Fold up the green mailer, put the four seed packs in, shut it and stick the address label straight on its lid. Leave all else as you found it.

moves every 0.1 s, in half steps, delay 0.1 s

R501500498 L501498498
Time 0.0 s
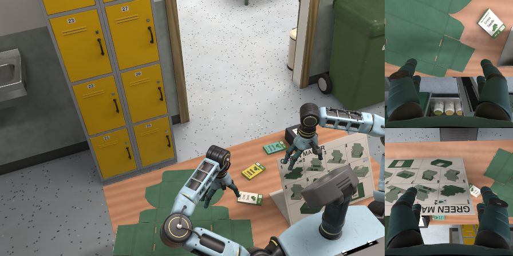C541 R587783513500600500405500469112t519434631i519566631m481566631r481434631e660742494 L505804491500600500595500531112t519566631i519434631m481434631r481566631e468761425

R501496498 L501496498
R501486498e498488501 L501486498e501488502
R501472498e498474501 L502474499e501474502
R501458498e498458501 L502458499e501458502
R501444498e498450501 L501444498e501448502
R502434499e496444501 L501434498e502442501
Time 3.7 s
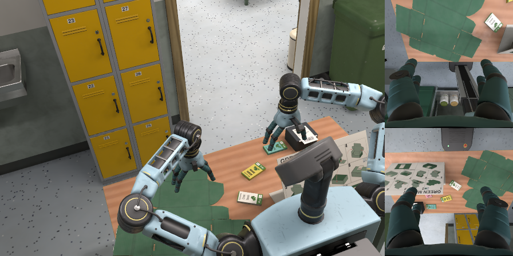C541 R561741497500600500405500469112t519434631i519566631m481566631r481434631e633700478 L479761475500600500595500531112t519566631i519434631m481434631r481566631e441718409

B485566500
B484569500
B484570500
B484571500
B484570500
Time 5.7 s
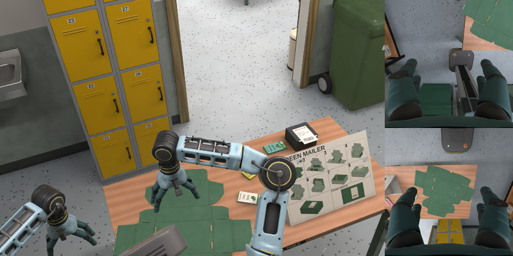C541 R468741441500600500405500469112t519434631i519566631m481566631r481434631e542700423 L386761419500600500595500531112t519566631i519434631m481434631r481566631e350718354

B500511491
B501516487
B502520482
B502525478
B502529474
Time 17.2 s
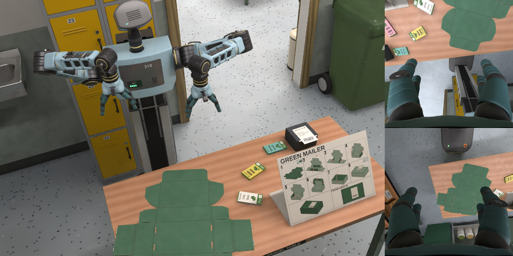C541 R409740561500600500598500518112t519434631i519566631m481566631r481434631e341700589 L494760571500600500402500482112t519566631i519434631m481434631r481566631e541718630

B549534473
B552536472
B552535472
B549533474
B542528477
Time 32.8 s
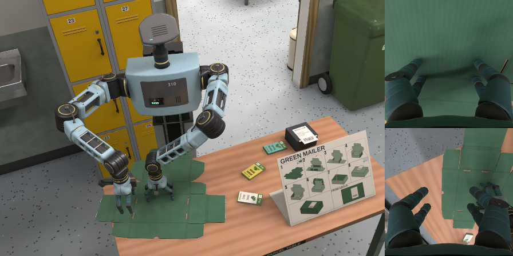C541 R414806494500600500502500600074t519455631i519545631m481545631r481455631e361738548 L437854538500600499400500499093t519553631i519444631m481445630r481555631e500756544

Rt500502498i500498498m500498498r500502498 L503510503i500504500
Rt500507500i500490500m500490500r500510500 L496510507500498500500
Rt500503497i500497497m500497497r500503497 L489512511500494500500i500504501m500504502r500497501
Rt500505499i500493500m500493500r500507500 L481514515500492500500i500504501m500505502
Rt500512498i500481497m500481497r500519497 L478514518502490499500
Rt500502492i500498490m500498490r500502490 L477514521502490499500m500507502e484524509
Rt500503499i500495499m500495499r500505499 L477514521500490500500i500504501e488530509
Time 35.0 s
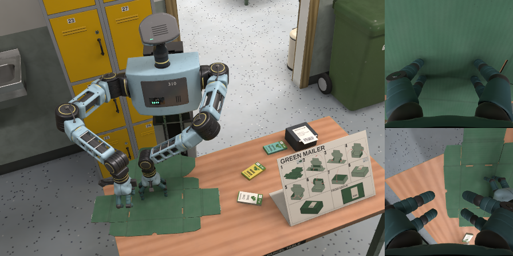C541 R414806494500600500502500600044t519470614i519530614m481530614r481470614e361738548 L430854542500600500401500489090t519553631i519447631m481446631r481553631e495760546

hold
R498500501
R496500501
hold
Lt500499500
hold
Lt501499500m500509501
hold
R504518501502500501500t500501499i500499499m500499499r500501499 L503506503m500508501
R510550497506498500500 L504490501
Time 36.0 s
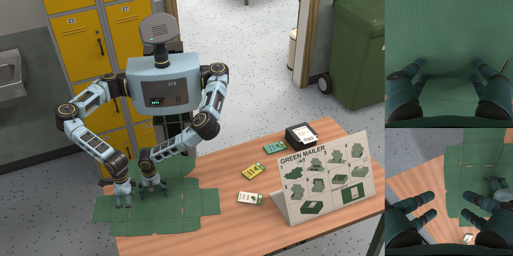C541 R413806494500600500502500600044t519470614i519530614m481530614r481470614e361738548 L430854542500600500401500489090t519553631i519447631m481448631r481553631e495760546

R515582496510498499500t500502499i500497499m500497499r500503499 L515480494500504500500
R519600495512498499500t500505498i500492497m500492497r500508497 L526478483500510500500i500504500m500505501
R522606496511498501500t500502499i500496499m500496499r500504499 L537486476500516500500i500498499m500496500r500500499
R524606496511498501500t500506497i500491496m500491496r500509496 L541502475501516502500i500496499m500493499
R522606496511498501500t500500499i500500499m500500499r500500499 L534516479501514502500m500493499r500501499
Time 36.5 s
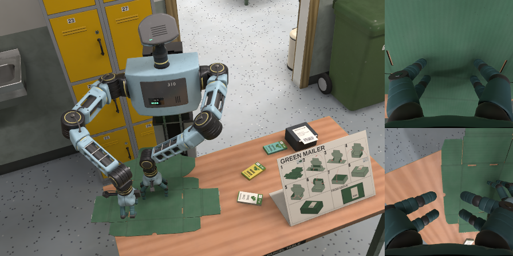C541 R416821493500600507501493600035t519474612i519525612m481525612r481475612e367745545 L433851540500600500400500493085t519553631i519451632m481454632r481552632e499757545

R522606496510498499500t500504498i500496497m500496497r500504497 L522526488r500501500
R522608496510498499500t500498500i500505500m500505500r500495500 L509528495
R521608494510498499500t500498500
R517590495508500500500 L502514501498500501500m500499500
R512556497 Lt499501500
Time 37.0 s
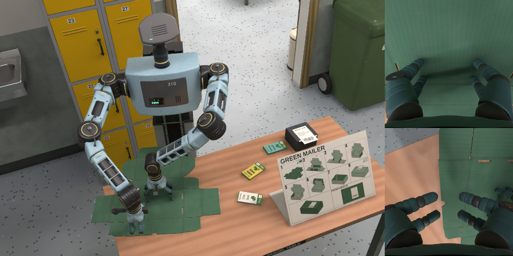C541 R420843492500599516499484599033t519475611i519524610m481524610r481476610e381759542 L437854537500600500400500499090t519552631i519447631m481447631r481553631e501758545

hold
R502506499
L502514501
hold
Lm500499501r500501501
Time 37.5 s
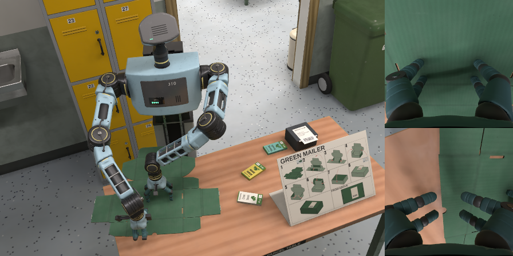C541 R421850491500598518500482598036t519474611i519526610m481526610r481474610e387764542 L437854537500600500400500499090t518553631i519447631m481447631r481553631e501758545

hold
Li500500501
R501508502 L502518501
R499522504 L502524501r500501500
R500536506 L502526501m500498500
R500542506
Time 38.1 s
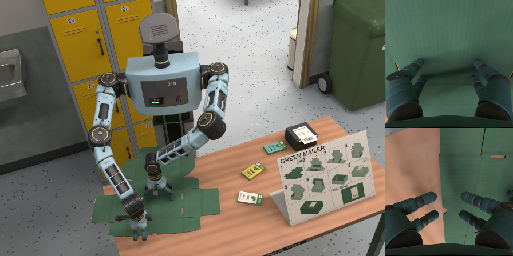C541 R421851491500598518500482598036t519474611i519526610m481526610r481474610e388765542 L437854537500600500400500499090t518553631i519447631m481447631r481553631e501758545

R500538508 Li500501500
R501526512 Lt501500500
R501514518
R499506521 Lr500502500
R499502519 Li500502501
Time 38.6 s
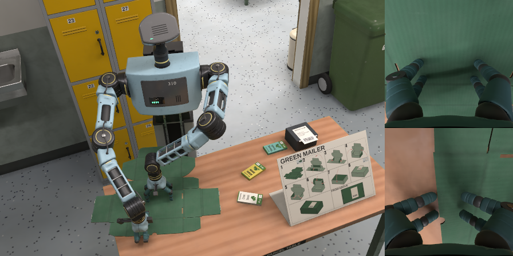C541 R422858494500598518500482598036t519474611i519526610m481526610r481474610e389768544 L437854537500600500400500499091t518553631i519446631m481447631r481552631e501759545

hold
Lm500499501r500503501
R500504508
Lt500499501
hold
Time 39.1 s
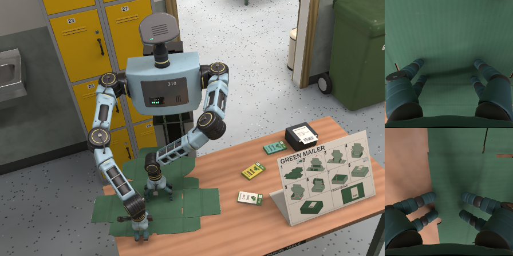C541 R421857495500599517500483599037t519473611i519526610m481526610r481473611e386767543 L437854537500600500400500499091t519553631i519446631m481447631r481552631e501759545

Rt500501499r500501499
R501502512
R500500516 Li500503501r500504500
R500496516500500500500
R502490516498498501500t500502498
R502486516496498501500t500503499i500497499m500497499r500504498
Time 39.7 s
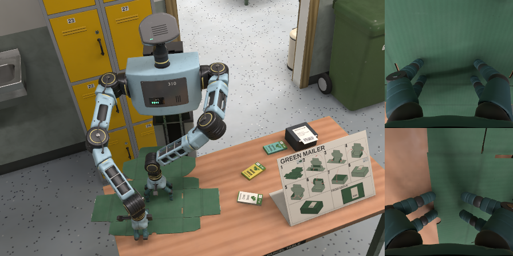C541 R421857496500599516500484599038t519472612i519526610m481526610r481472612e384767543 L437854538500600500400500500091t518553631i519446631m481446631r481553632e501758545

R504484515496498501500t500506497i500492497m500492497r500509496 L504526499i500504501
R505484517496500499500t500510495i500488494m500488494r500514493
R505484517496498499500t500512494i500487493m500487493r500518491
R503482520496498499500t500509495i500494497m500494497r500514493
R505482519496498499500t500503499i500502501m500502501r500509496 Lt501499500i500505501m500502501
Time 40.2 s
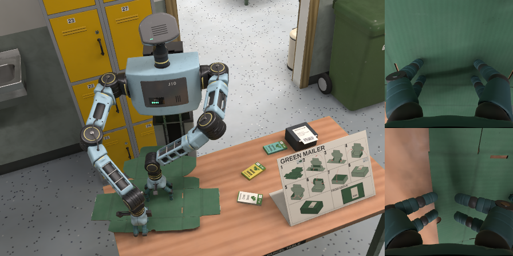C541 R421853497500599512500488599019t519479609i519514605m481514605r481472612e379763543 L437854538500600500400500500091t518553631i519446631m481445631r481554631e501758545

R505482519494498502500t500493503i500513506m500513506r500502498
R505480519494498502500 Lr500502499
R500478515492498500500r500501498e475472500 Lt501499500i500506501
R499476511492498500500r500499500 Lm500503500
R499474513492500500500t500499500 Lr500501500
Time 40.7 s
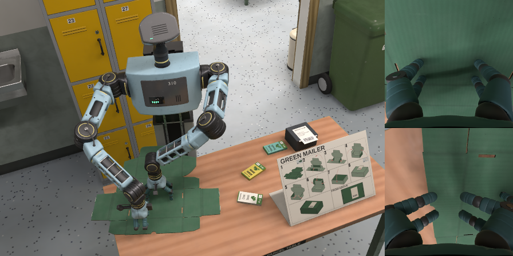C541 R422849501500600507500493600035t519474611i519525610m481525610r481474610e374759544 L437854538500600500400500500091t518554631i519446631m481446631r481555631e501759545

R501474518492500500500
R500482516494500500500 Lm500503501r500500501
Lr500499500
Lt501497501
R499500498 Li500506502m500504502r500499501
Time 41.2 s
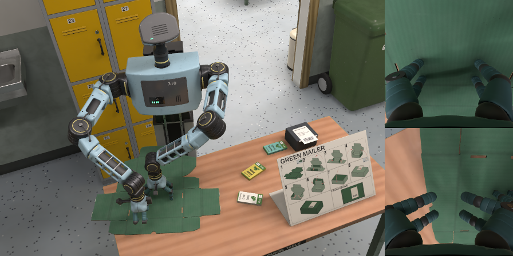C541 R421845504500600502500498600036t519474611i519526610m481526610r481474611e369755545 L437854538500600500400500500092t518554631i519446631m481446630r481555630e501759545

Lr500498501
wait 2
Lt501497501i500507501m500505501r500498501
R501502496 Lm500506501
Lr500497501
R501504496
Li500507502
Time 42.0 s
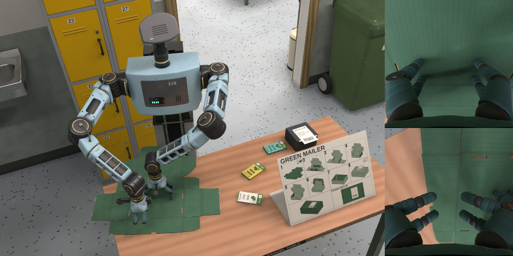C541 R421845503500600502499498600036t519474611i519526610m481526610r481474611e369755545 L437854538500600500400500500091t518554631i519446631m481446631r481555631e501759545

Lt501496501i500508502m500506502r500496501
Lm500507502
Lr500495501
R500500485504500501500
R500500461513500501500 Lt501496501
R500502438521500501500 Lm500508502
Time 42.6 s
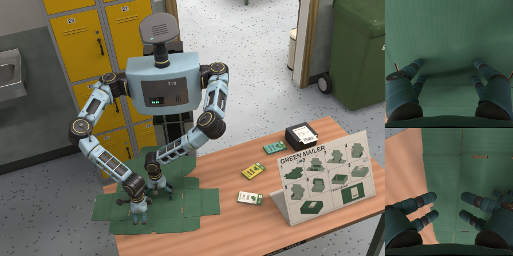C541 R421845502500600503499497600036t519474611i519526610m481526610r481474611e370755544 L437854538500600499400500500091t518554631i519446631m481445631r481554631e501759545

R501504425525500502500 Li500509502r500494502
R504502437523500500500 Lm500509502
R504500462514500498500
Lt501495501r500494501
Li500509501r500493501
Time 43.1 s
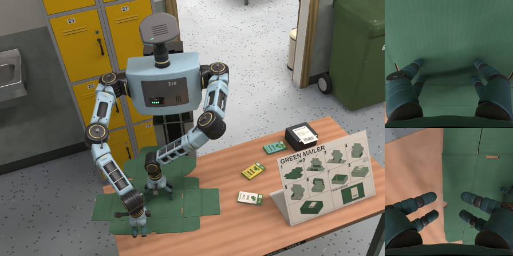C541 R422845491500598518499482598036t519474611i519526610m481526610r481474611e385761542 L437854538500600500400500500091t519554631i519446631m481446631r481555631e501759545

R499502498 Lm500509501
Li500510501m500510501
R498504501 Lr500493501
R492508515496504501500 Li500510502r500492501
R482516527494506502500 Lm500511502
R469524523 Li500510502
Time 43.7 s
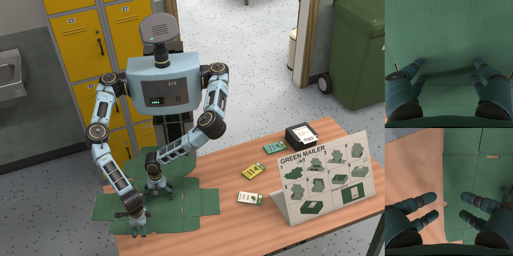C541 R421845492500599517500483599036t519474611i519526610m481526610r481474611e385761542 L437854538500600500400500500091t519554631i519446631m481446631r481554631e501759545

R458530507500504500500
R450536491504502499500 Li500511502r500491501
R450538484506500498500 Lm500512502
R460544490
R471544501 Lr500492502
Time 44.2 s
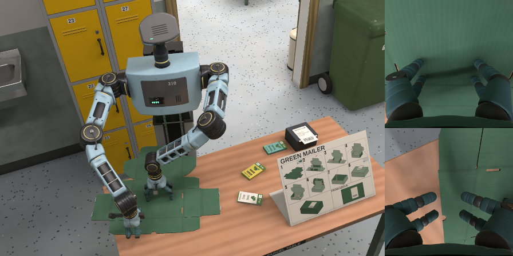C541 R413851493500599516502484599036t519474611i519526610m481526610r481474611e379763543 L437854538500600499400500500091t519553631i519446631m481446631r481554631e501759545

R485536523 Lm500513503r500492502
R494520541
R500490546496500501500 Lt500494502i500511502r500491502
R499464542492500500500 Li500511502m500513502
R500448537490500501500
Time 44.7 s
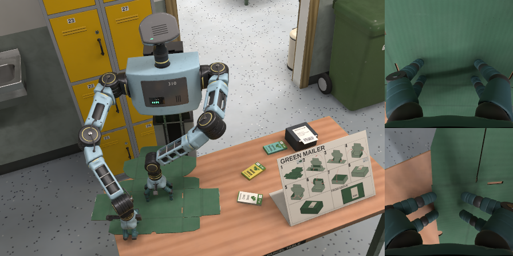C541 R410857498500599517502483599036t519474611i519526610m481526610r481474611e375765545 L437854538500600500400500500091t519553631i519447631m481446631r481553631e501759545

R501446541490500501500 Li500511502m500514502
R500452548492500500500
R502458553491500498500
R500470560493500498500 Lt501494501
R499482565493500496500e451472526
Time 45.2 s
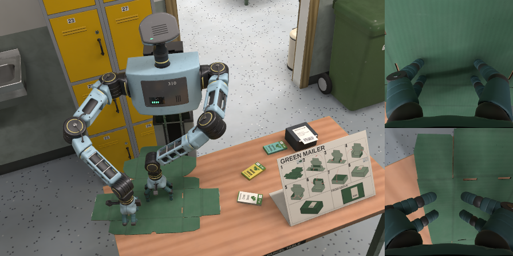C541 R410847507500600508502492600036t519474611i519526610m481526610r481474611e362755548 L437854538500600500400500499090t519553632i519447631m481446631r481553631e501759545

R495496568494500493500 Lm500515502
R495506568493500489500
R494518564493502488500 Lt500494500
R493526560494500485500
R496528547495500489500
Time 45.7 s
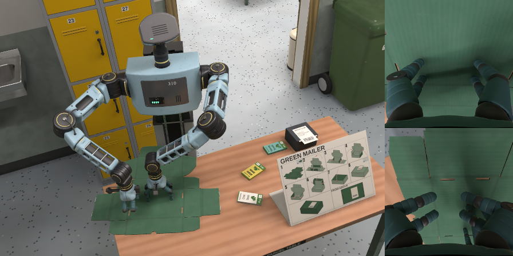C541 R409845521505600502502498600036t519474611i519526610m481526610r481474611e351752555 L437854538500600500400500499090t519553631i519447631m481446631r481553631e501759545

R496524532497500490500 Lm500516501r500492501
R497520521500500494500
R497518513
R498512509501500498500 Lt500497501
hold
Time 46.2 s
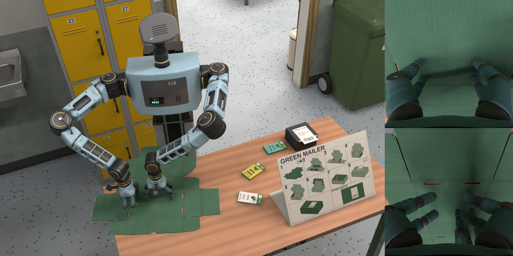C541 R409850528511599500502500600036t519474611i519526610m481526610r481474611e347754559 L437854538500600500400500499088t519552631i519447631m481448631r481553631e501759545

hold
Lt500497501m500513502
Lt501498501
hold
Lm500512502
hold
Li500510501
Lt500498501m500511502
R504500478503500503500
R509498442506500509500 Lt501499500
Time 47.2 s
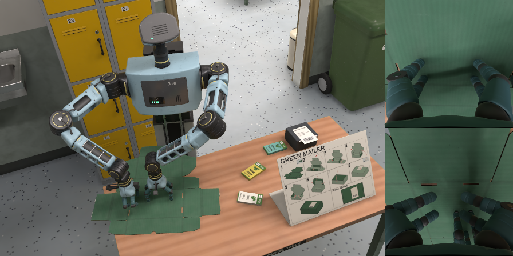C541 R409851529512599500502500600036t519474611i519526610m481526610r481474611e346754560 L437854538500600499400500499088t518552631i519448631m481449631r481553631e501759545

R519498408510498516500 Li500509501m500510502
R524496388513498519500
R531498384515498517500 Li500508501m500510502
R538500386515500510500 Lt500500501
R545504389514500507500 Lm500509502
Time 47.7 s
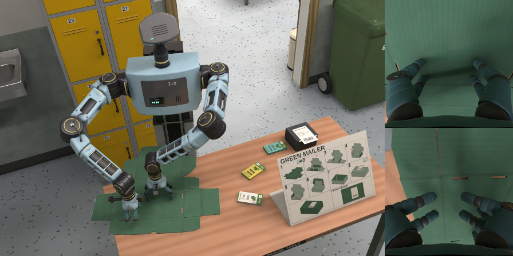C541 R412850510502600509502491600036t519474611i519526610m481526610r481474611e359756550 L437854538500600500400500499087t519552631i519448631m481448631r481552631e501759545

R552508391515500502500
R547508411511500501500 Li500507501
R531508446506500500500 Lt501501500r500494501
Li500506501m500508502
R502504493 Lr500495501
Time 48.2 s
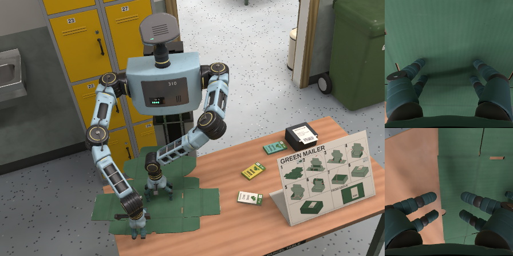C541 R421851493500598518502482598036t519474611i519526610m481526610r481474611e385764542 L437854538500600500400500499087t518552631i519449631m481449631r481552631e501759545

Li500505501m500507502
hold
R499504498 Li500505501m500507502r500496501
R500514500 L501528498t500501500i500504501
R501528502 Lm500506502
R502536506 Lt500502500
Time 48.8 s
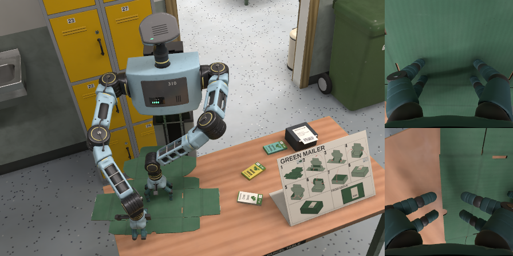C541 R421852493500598517502483598036t519474611i519526610m481526610r481474611e386765542 L437854538500600500400500499087t519552631i519449631m481448631r481552631e501759545

R500538508 Li500503501r500497502
R501530512 Lr500497501
R500518515 Lm500505501r500498501
R501508518 Li500502501
R499502519
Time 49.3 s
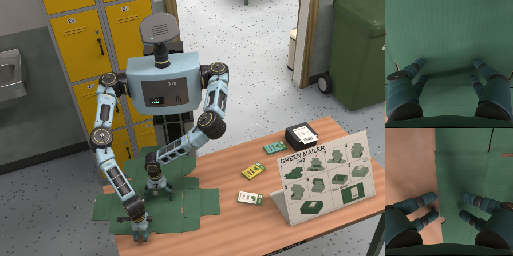C541 R421858495500599517502483598036t519474611i519526610m481526610r481474611e387768543 L437854538500600500400500499088t519553631i519448631m481448632r481551631e501759545

R500502515 Lr500499501
Lm500504501
Li500501501r500500501
R500506506502498499500
hold
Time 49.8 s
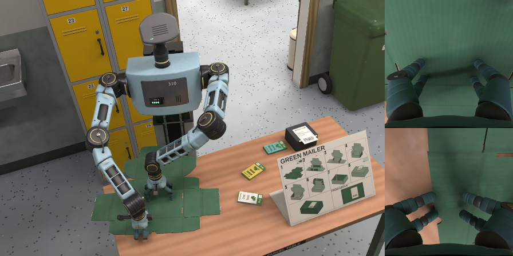C541 R421857497500599516502484599037t519473611i519526610m481526610r481473611e384767543 L437854538500600500400500499089t519553631i519448631m481448631r481551631e501759545

R500506506t500501499 Lt501501499r500501501
Rr500501499 Li500500501m500503501
R500506508
R499504513 Lt500499500r500502500
R500500516 Li500500501
R500496516500500500500r500502498 Li500499500r500503500
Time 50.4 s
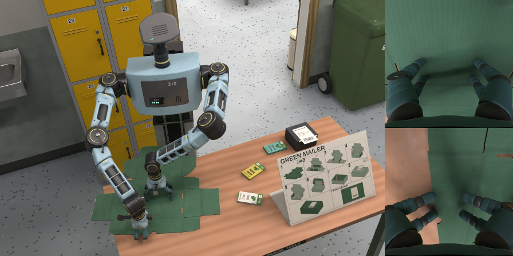C541 R421857497500599516501484599037t519473611i519526610m481526610r481473611e384766543 L437854538500600500400500499090t519554630i519448631m481448631r481551631e501759545

R500492516t500502498 Lm500503500r500504500
R501488518498500501500t500503497 Lt499500500
R503484518496500501500 Lr500505500
R503484520496498499500t500504496r500504496 Lr500505501
R505484519496498499500r500505495e479476499 Lr500506501
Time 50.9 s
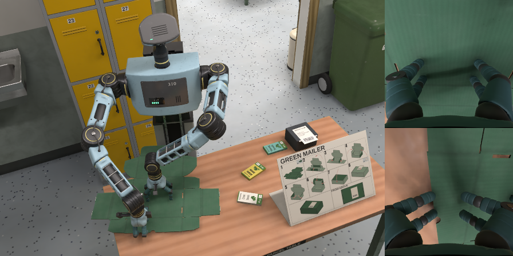C541 R420855498500599514502486599038t519472612i519526610m481526610r481471613e379764543 L436854538500600500400500500090t519553631i519447631m481447631r481551631e501759545

R504484522496498499500 Lt500500501
R506482521494498502500t500504496 Lm500503501
R504484524494498502500t500504496r500505495 Lr500506500
R505482526494498502500r500506495
R505482526494498500500t500504496r500506494
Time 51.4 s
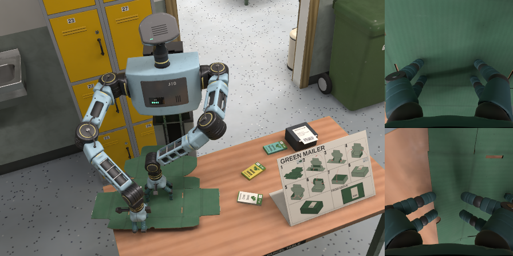C541 R420851499500600508502492600037t519473611i519526610m481526610r481472612e375759543 L437854538499600501400499500091t518554631i519447631m481447631r481552632e502758545

R504480530494498500500 Lt500499499
R505480534494498500500
R504484532494498502500 Li500501501
L503528495r500507499
Rt500501500r500503498
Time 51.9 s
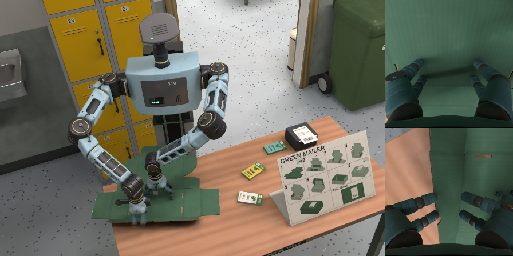C541 R421845503500600502502498600034t519476608i519526610m481526610r481475609e369754545 L437854538499600501400499500089t518553631i519447631m481447631r481552632e502759545

Rt500500501 Lt500501501i500500502m500503502
Rt500499502r500501499
Rt500498502r500501499
Rt500498502r500501499 Lr500507499
Rt500498502r500502499 Lm500503501
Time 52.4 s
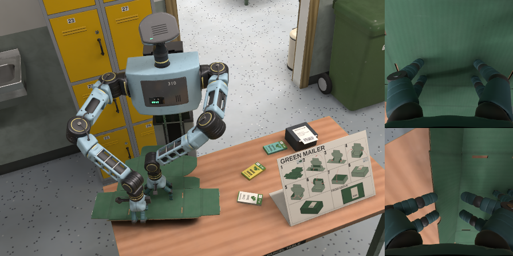C541 R421844504500600501502499600034t519475609i519526610m481526610r481475609e368753545 L436854538500600500400500499090t518553631i519447632m481447632r481556631e501759545

Rr500502499 Lt501501500r500501500
Rt500499502 Li500501500r500499500
Lr500498500
Rt500499501 Lt502501500r500497500
Li500502500m500504501r500496500
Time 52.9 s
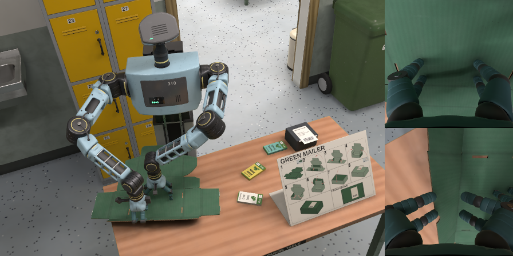C541 R421844504500600501502499600037t519473611i519526610m481526610r481473612e368753545 L436854538501600499400500499090t518552631i519446632m481446631r481558631e501758545

Lr500496500
R502510499506498500500r500504497 Lt502501500r500496500
R498512478516500500500 Lr500496501
R491518459525502500500 Lt501501501m500505501
R478524450525502500500t500501500r500504497 Lr500496501
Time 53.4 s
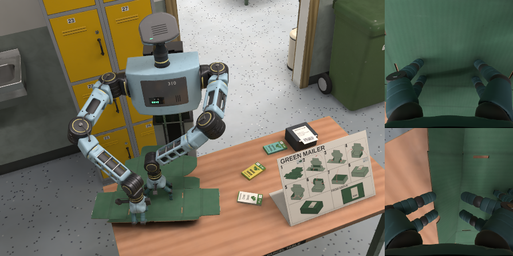C541 R420845503500600505503495600037t519473611i519526610m481526610r481474610e369754544 L436854538500600500400500499091t519553630i519446631m481446631r481555630e501759545

R465530454518502499500r500499500
R453536465512500499500t500501499r500498501 Lr500495501
R450542476506500500500
R455548485504500501500r500498501
R467548501r500499501 Lr500495501
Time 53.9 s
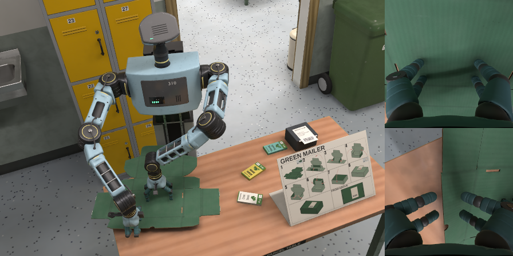C541 R413852495501599517503483599036t519474611i519526610m481526610r481474610e377762543 L437854538500600499400500499091t519554631i519447631m481447631r481554631e501759545

R481538524
R492516541498500501500 Lt501500500r500495501
R498484546494500502500 Li500502501
R501460541490500501500
R503448541490500501500 Lt501500501m500505502r500494502
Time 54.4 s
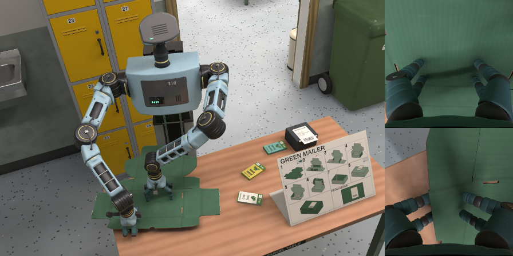C541 R409855501500599515503485599036t519474611i519526610m481526610r481474611e373763545 L436854538500600499400500499091t519553631i519446631m481446631r481554631e501759545

R504448545489500499500 Lt501500501i500503501r500494501
R501454551492500500500
R501462558492500500500
R500472562493500498500 Lr500495501
R499484566493500496500 Lm500506502
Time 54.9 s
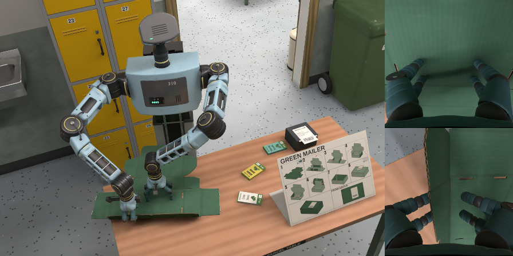C541 R410846511500600508503492600037t519473611i519526610m481526610r481473612e360754549 L436854538500600500400500499091t519553631i519446631m481446631r481553631e501759545

R498496569494500491500e451482532 Lt501500500
R495508568493500488500r500502498 Li500504501
R493520566492500486500
R493528560493500488500
R493528545495500489500 Lm500506502
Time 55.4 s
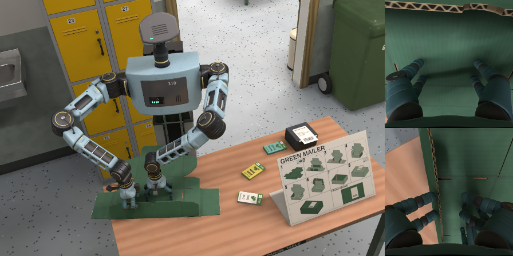C541 R409846524507600501503499600037t519473611i519526610m481526610r481474611e351751555 L436854538500600500400500499091t519553631i519446631m481446631r481553631e501759545

R496526530
R497522519500502494500t500502498
R496522518r500499500
Rr500499501
Lt501499500i500504501
